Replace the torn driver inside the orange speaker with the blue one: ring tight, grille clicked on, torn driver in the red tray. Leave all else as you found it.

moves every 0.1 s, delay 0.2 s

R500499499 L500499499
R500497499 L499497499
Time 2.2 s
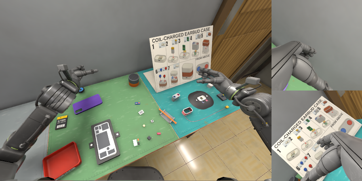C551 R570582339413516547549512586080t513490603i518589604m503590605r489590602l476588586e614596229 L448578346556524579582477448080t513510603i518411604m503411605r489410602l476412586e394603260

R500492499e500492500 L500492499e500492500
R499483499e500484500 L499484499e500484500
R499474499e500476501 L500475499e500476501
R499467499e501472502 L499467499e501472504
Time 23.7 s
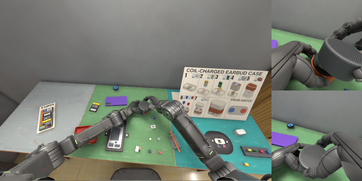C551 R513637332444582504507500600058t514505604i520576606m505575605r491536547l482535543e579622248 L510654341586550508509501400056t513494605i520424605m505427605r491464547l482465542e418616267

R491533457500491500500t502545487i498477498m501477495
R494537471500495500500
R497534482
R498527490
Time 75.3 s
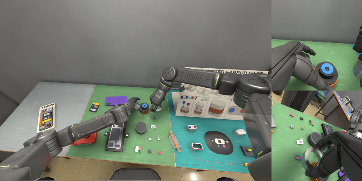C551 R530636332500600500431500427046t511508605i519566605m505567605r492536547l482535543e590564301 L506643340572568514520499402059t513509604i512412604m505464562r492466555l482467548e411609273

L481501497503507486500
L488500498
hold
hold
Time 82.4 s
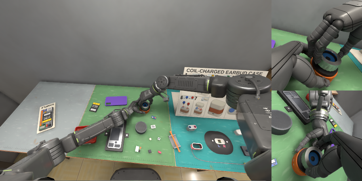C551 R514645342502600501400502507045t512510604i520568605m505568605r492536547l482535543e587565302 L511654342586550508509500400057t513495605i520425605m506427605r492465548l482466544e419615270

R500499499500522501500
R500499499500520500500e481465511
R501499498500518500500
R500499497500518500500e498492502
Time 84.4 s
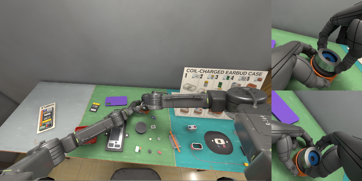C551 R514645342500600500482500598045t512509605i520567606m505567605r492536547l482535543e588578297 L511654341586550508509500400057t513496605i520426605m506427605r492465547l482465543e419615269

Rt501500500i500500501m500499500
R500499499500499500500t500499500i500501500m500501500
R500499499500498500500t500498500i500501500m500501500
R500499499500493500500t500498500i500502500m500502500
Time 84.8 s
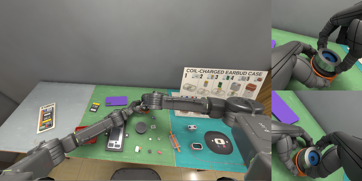C551 R514645342500600500482500598048t513508604i520569606m505568605r492536547l482535543e589584294 L511654342586550508509500400057t513496605i520426605m505427605r492465547l482465543e419615269

R500499498500483500500t500497500i500503500m500503500
R500499498500467500500t500497500i500506500m500506500r500500502l500498502
R500500498500450500500i500504499m500504500r500499503l500499502
R500500499500441501500r500498506l500498505e511462510
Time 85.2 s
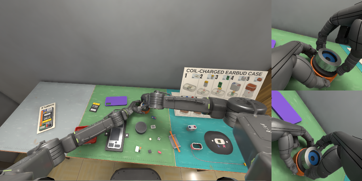C551 R514645342501600500466501594054t512505605i520572606m505572605r492536547l482535543e591583293 L511654342586550508509500400057t513496605i520426605m505427605r492465547l482465543e419615270

R500499499500440501500l500499503
R501498501500444502500e495463517
R501497503501448501500r500500502l501500501
R501497504501448501500r500500502l501500501
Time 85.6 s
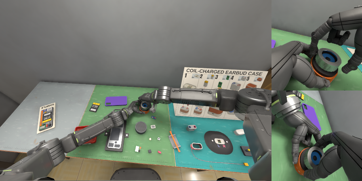C551 R514646341502600499417502555058t512504604i520574605m505574605r492534553l481533547e593571297 L511654342586550508509500400057t513496605i520426605m505427605r492465547l482465543e419615270

R499497502501446502500
R498497500500439502500r500500502l500500501
R498497499499434503500l500500501
R497497498499436503500l500500502e453510518
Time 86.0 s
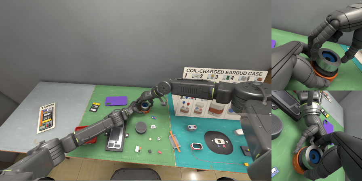C551 R515645342502600500400502500058t512504604i520575605m505574605r492534555l482533548e589573299 L511654342586550508509500400057t513496605i520426605m505427605r492465547l482465543e419615270

R498498498499443502500t500502500i500497500m500498500
R498498498500459501500t500505500i500494500m500495500
R500499499500475500500i500494500
R500499499t500505500i500494500m500495500
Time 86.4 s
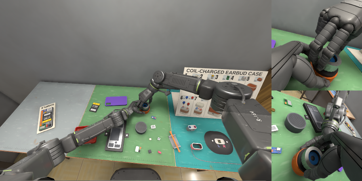C551 R514645342500600500417500445056t512505604i520573605m505574605r492534556l482533550e578576303 L511654341586550508509500400057t513496605i520426605m505427605r492465547l482465543e419615269

Rt500505500i500495500m500495500
Rt500499500i500500501m500495500
Rt500502500i500499500m500499500
R500499499500506500500t500508500i500496500m500497499r500500499l500500499
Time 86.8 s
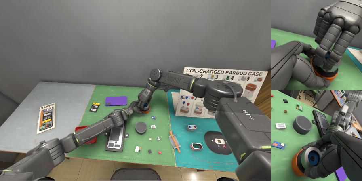C551 R514645341499600500426500433048t513507605i520569605m505568605r492534556l482533550e573576305 L511654342586550508509500400057t513496605i520426605m505427605r492465547l482465543e419615269

R500500499500514500500t500515499i499492499m500495499r500500497l501500498e512497497
R501500499500533500500t500517498i499492499m500493498
R501500499501551499500t501516498i499492499m500492498l501500498
R501500499500564500500t502516498i499492499r500500498l500500498e547487484
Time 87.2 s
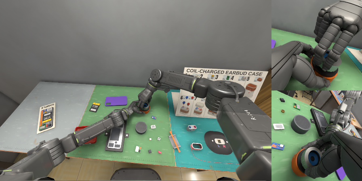C551 R514645342500600500418500443046t512509605i520568605m505568605r492534553l482533549e576575304 L511654342586550508509500400057t513496605i520426605m505427605r492465547l482465543e419615269

R501500499501569500500i499491499r500500498
R500500499501565501500r500500498l500500498
R500499498500557502500e517475497
R499499497500550503500t501514498i499490499r500500498l500501498e516498491
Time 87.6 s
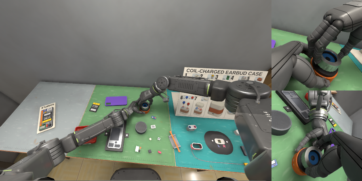C551 R514645342503600501401503510046t513510605i520569605m506568605r492534551l482533546e589569301 L511654342586550508509500400057t513496605i520426605m505427605r492465547l482465543e419615270

R499500496500551502500
R499500497501559501500
R500499499502567501500m500491499r500501498l500501498
R500499501502573500500t505514499e485545491
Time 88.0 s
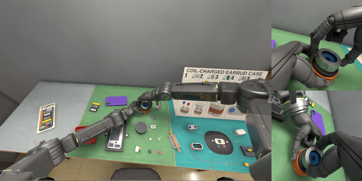C551 R514645341501600499417502556046t510510604i520568605m505569605r492533550l482534545e593568298 L511654341586550508509500400057t513496605i520426605m506427605r492465547l482465543e419615270

R500498501503563501500
R500499501502542500500
R500499500502521500500r499501499
hold
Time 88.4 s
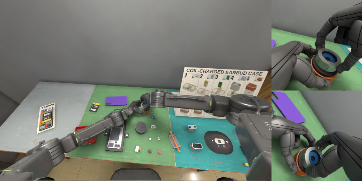C551 R514645342500600499478501598046t512510605i520568605m505568605r492534548l482535543e590583294 L511654341586550508509500400057t513496605i520426605m505427605r492465547l482465543e419615270

hold
hold
Rt502512499i499493500m500494499r500501500
R499499499500499500500t501504500i500498500m500498500
Rt500499500i500501500m500501500r500499500
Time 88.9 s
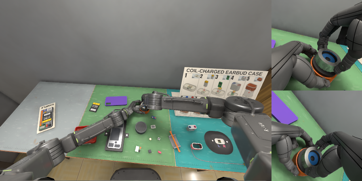C551 R514645342500600500485500599046t513509605i520568605m505568605r491536547l482535543e588584295 L511654342586550508509500400057t513496605i520426605m505427605r492465547l482465543e419615270

R500499499500496500500t500499500i500501500m500501500r500499500e501495502
R500500499500488500500t500498500i500502500m500502500e506491501
R501500499500476500500t500498500i500502500m500502500
R500500499500458500500t500495500i500505500m500505500r500500501l500500501
R500500498500443500500t500497500l501498502e515465505
